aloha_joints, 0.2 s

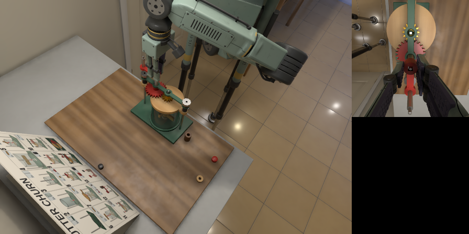R joints -44 116 58 116 -129 -104 21, 530 -142 252, 0 1 -100, 96 -28 -1, 21. Torso joints 618. Base. Camera 1025 50 807, -54 -11 -84, -36 93 11
[-0.768, 2.027, 1.007, 2.032, -2.251, -1.812, 0.374, 0.17, 0.618, 0.000, 0.000, 0.000]

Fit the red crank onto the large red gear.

[-0.769, 2.019, 1.012, 2.043, -2.243, -1.806, 0.370, 0.09, 0.619, 0.000, 0.000, 0.000]
